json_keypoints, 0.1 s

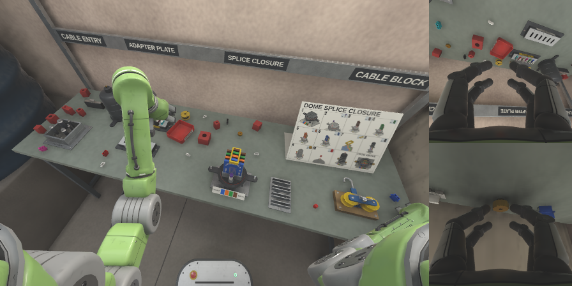R 309 -811 831, 18 -66 -73, 96 26 0, 33, tips 19 -24 146, 18 24 147, -18 25 147, -18 -24 147. L 584 187 1133, 50 0 -87, 0 100 0, 29, tips 18 23 147, 18 -22 146, -18 -22 146, -18 22 146. Base. Head 0 52. Camera 108 -2 1599, 61 0 -79, 0 -100 0
{"right": {"points": [286.7, -731.6, 918.5, 283.1, -817.7, 831.0, 334.1, -803.8, 831.1], "thumb": [18.6, -24.4, 146.4], "index": [18.4, 24.5, 146.5], "middle": [-18.4, 24.6, 146.5], "ring": [-18.4, -24.3, 146.7]}, "left": {"points": [524.0, 186.6, 1236.9, 583.7, 211.6, 1132.9, 583.8, 162.8, 1132.7], "thumb": [18.4, 22.6, 146.7], "index": [18.4, -22.2, 146.4], "middle": [-18.4, -21.8, 146.5], "ring": [-18.4, 21.7, 146.5]}, "base": [0.0, 0.0, 0.000], "head": [-0.001, 0.909]}

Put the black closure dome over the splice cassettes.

{"right": {"points": [285.7, -731.3, 916.5, 286.2, -816.4, 828.9, 329.1, -804.6, 829.0], "thumb": [18.6, -19.5, 146.4], "index": [18.4, 19.6, 146.5], "middle": [-18.4, 19.7, 146.5], "ring": [-18.4, -19.4, 146.7]}, "left": {"points": [524.1, 186.7, 1236.9, 583.7, 211.5, 1132.9, 583.8, 162.9, 1132.7], "thumb": [18.4, 22.7, 146.7], "index": [18.4, -22.7, 147.1], "middle": [-18.4, -22.1, 146.6], "ring": [-18.4, 22.0, 146.5]}}
